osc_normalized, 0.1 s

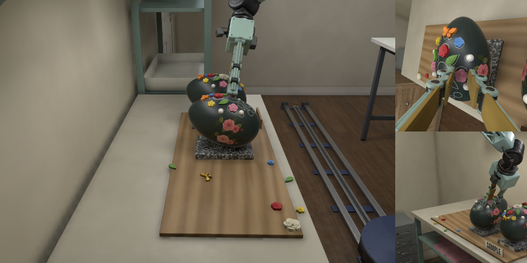R 892 126 1065, 13 64 -76, 6 -77 -63, 30. Base. Camera 965 1257 1446, 4 -90 -43, -100 -4 -1

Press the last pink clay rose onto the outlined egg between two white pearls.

[0.007, 0.004, 0.004, 0.000, 0.000, 0.000, 0.66, 0.000, 0.000, 0.000]
